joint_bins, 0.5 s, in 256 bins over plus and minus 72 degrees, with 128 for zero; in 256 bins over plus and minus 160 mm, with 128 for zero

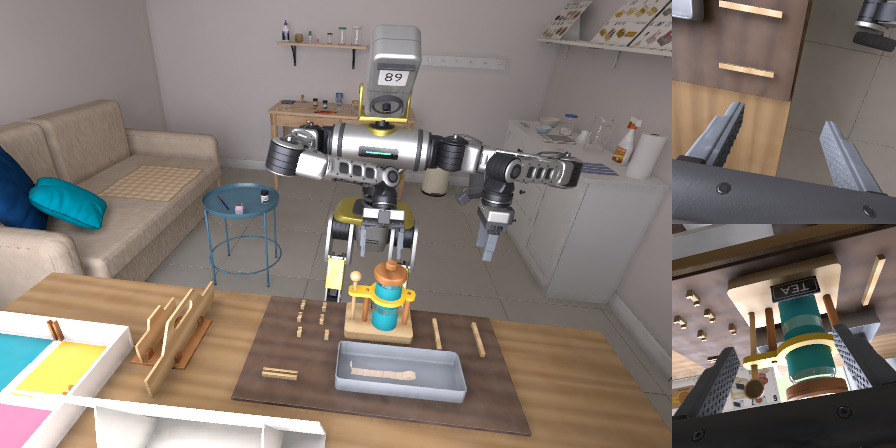R joints 99 3 -103 124 -121 91 -61, 341 43 170, 57 5 -82, -9 100 0, 86. L joints 90 76 -76 127 -86 98 -39, 351 299 231, 9 0 -100, -100 0 -9, 70. Torso joints 384. Base. Camera 1206 47 720, -87 -13 -48, -17 98 4

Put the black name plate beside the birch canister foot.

132 130 134 132 134 131 128 199 128 128 128 128 128 128 128 163 128 128 128 128
